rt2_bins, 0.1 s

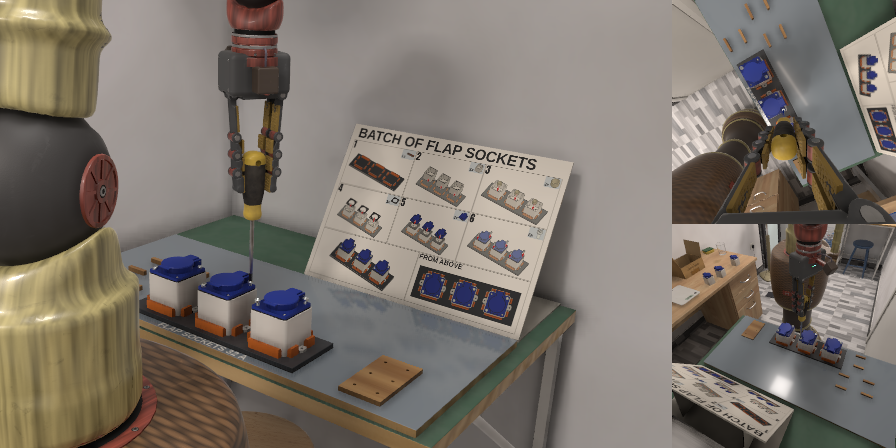R 556 224 253, 0 0 -100, 91 -42 0, 31. Camera -309 -507 559, 79 53 -31, 57 -82 5

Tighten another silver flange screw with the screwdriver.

0 128 128 128 128 128 128 213
